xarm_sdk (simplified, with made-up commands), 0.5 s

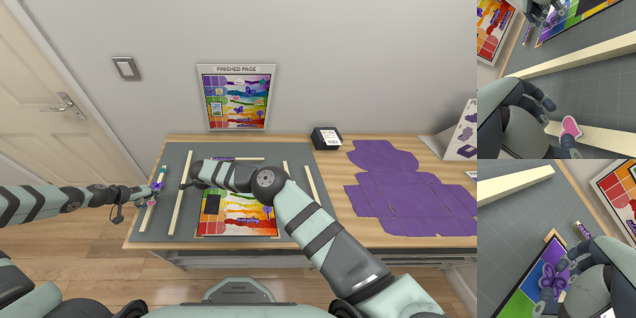R 545 132 26, 0 -1 -100, 100 0 0, 14, tips 15 22 90, 15 59 91, 5 38 53, -8 36 48. L 443 356 43, 1 -1 -100, -74 68 -1, 20, tips 14 -16 91, 14 -63 91, 5 -36 63, -8 -33 56. Base. Head 0 50. Camera 132 4 683, 64 0 -76, 0 -100 0
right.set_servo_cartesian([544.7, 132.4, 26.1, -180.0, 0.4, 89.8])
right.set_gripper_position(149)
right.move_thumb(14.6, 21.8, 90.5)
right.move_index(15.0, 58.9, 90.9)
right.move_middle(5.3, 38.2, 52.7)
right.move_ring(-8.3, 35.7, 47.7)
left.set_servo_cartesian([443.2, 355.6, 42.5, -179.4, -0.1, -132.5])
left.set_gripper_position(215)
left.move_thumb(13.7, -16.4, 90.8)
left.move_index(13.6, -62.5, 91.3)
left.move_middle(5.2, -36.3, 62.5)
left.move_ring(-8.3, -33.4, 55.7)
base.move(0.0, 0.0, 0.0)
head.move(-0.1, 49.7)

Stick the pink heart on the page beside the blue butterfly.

right.set_servo_cartesian([544.0, 131.1, 24.3, -180.0, 0.4, 89.5])
right.set_gripper_position(0)
right.move_thumb(14.7, 30.2, 87.6)
right.move_index(15.6, 50.7, 88.1)
right.move_ring(-8.3, 35.3, 48.0)
left.set_servo_cartesian([442.9, 354.8, 39.4, -179.1, -0.2, -132.5])
left.set_gripper_position(212)
left.move_thumb(13.7, -16.5, 90.8)
left.move_index(13.2, -62.0, 91.9)
left.move_middle(5.2, -36.4, 62.2)
left.move_ring(-8.3, -33.4, 55.3)
base.move(0.2, -0.1, 0.0)
